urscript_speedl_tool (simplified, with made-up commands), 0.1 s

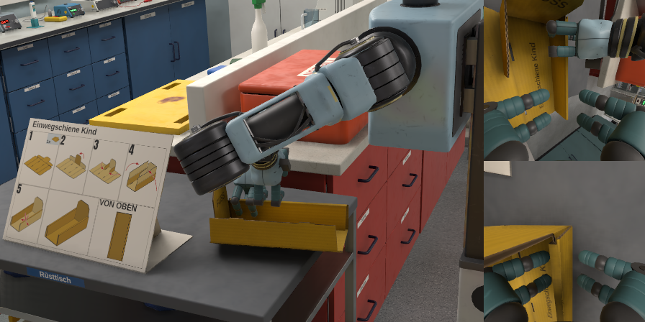R -20 702 1512, -6 97 -24, 27 25 93, 33, tips 19 -25 109, 19 25 109, -19 24 109, -19 -25 109. L 44 585 1422, 18 74 65, 21 -68 71, 34, tips 19 25 109, 19 -26 110, -19 -26 110, -19 25 109. Base. Camera 723, -2 34 94, 100 5 0

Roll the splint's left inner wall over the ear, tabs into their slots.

right: speedl(in_tool([0.002, -0.028, -0.032, 0.68, 0.01, 0.04]), a=5)
right: rq_move(179)
right: set_thumb([0.000, 0.000, 0.000])
right: set_index([0.000, 0.000, 0.000])
right: set_middle([0.000, 0.000, 0.000])
right: set_ring([0.000, 0.000, 0.000])
left: speedl(in_tool([0.172, -0.221, -0.088, 0.24, 0.04, 0.01]), a=5)
left: rq_move(178)
left: set_thumb([0.000, 0.000, 0.000])
left: set_index([0.000, 0.000, 0.000])
left: set_middle([0.000, 0.000, 0.000])
left: set_ring([0.000, 0.000, 0.000])
set_base([0.000, 0.000, 0.00])
